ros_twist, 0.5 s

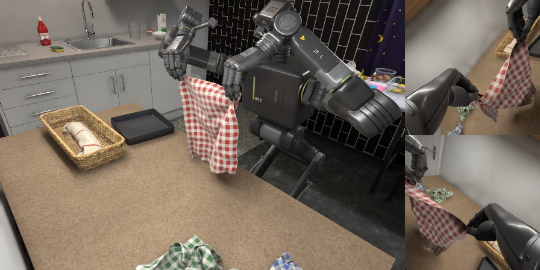R 469 -114 329, 9 24 -97, 95 28 16, 0, tips 15 43 125, 21 54 126, 5 47 125, -12 47 121, -28 49 110. L 469 117 339, 16 -6 -98, -90 39 -18, 0, tips 17 -42 125, 21 -54 127, 3 -48 126, -13 -47 121, -28 -49 109. Base. Camera 1006 583 603, -59 -64 -50, -75 66 4

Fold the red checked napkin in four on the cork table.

right_twist: {linear: {x: 0.000, y: -0.002, z: 0.012}, angular: {x: -0.04, y: -0.02, z: 0.00}}
right_gripper: {position: 0.000}
right_thumb: {thumb_x: 0.000, thumb_y: 0.000, thumb_z: 0.000}
right_index: {index_x: 0.000, index_y: 0.000, index_z: 0.000}
right_middle: {middle_x: 0.000, middle_y: 0.000, middle_z: 0.000}
right_ring: {ring_x: 0.000, ring_y: 0.000, ring_z: 0.000}
right_little: {little_x: 0.000, little_y: 0.000, little_z: 0.000}
left_twist: {linear: {x: -0.002, y: -0.001, z: -0.002}, angular: {x: 0.00, y: 0.00, z: 0.00}}
left_gripper: {position: 0.000}
left_thumb: {thumb_x: 0.000, thumb_y: 0.000, thumb_z: 0.000}
left_index: {index_x: 0.000, index_y: 0.000, index_z: 0.000}
left_middle: {middle_x: 0.000, middle_y: 0.000, middle_z: 0.000}
left_ring: {ring_x: 0.000, ring_y: 0.000, ring_z: 0.000}
left_little: {little_x: 0.000, little_y: 0.000, little_z: 0.000}
cmd_vel: {linear: {x: 0.000, y: 0.000}, angular: {z: 0.000}}
